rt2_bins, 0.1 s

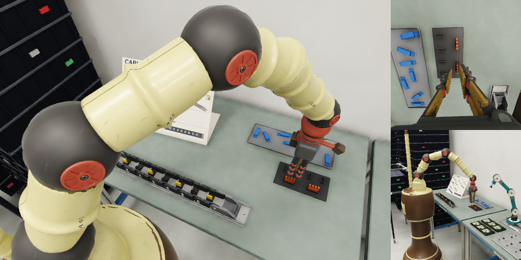R 562 -365 85, -1 2 -100, -100 -2 1, 22. Base. Camera 37 -313 824, 56 35 -75, 45 -89 -8

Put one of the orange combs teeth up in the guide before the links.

0 128 128 127 128 128 128 213 128 128 128
